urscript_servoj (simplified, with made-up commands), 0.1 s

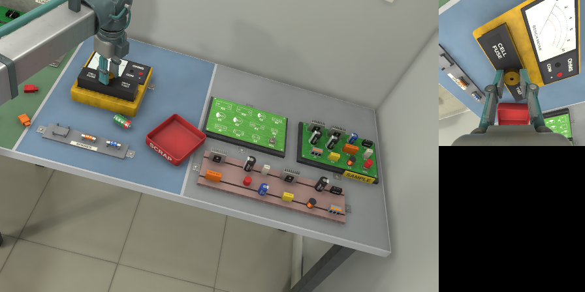R joints 17 87 210 210 0 -87 95, 891 -255 94, 0 0 -100, 93 -37 0, 27. Torso joints 652. Camera 56 -510 895, 66 -7 -75, 16 -96 23
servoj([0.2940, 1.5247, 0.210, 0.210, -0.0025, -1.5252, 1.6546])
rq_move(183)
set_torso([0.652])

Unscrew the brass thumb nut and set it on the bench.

servoj([0.2941, 1.5247, 0.210, 0.210, -0.0024, -1.5238, 1.0875])
rq_move(212)
